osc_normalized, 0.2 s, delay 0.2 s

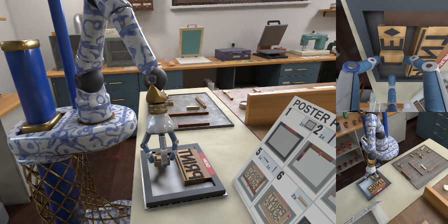R 325 -316 55, 2 -26 -97, 90 -41 13, 54, tips 0 -37 146, 30 18 146, -28 16 146. Base. Camera 298 -879 452, 8 92 -39, 99 -11 -4

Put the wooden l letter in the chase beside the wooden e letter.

[-0.001, 0.017, -0.031, 0.000, 0.000, 0.000, 0.30, 0.000, 0.000, 0.000, 0.008, -0.002, 0.005, 0.000, 0.000, 0.000, 0.000, 0.000, 0.000]
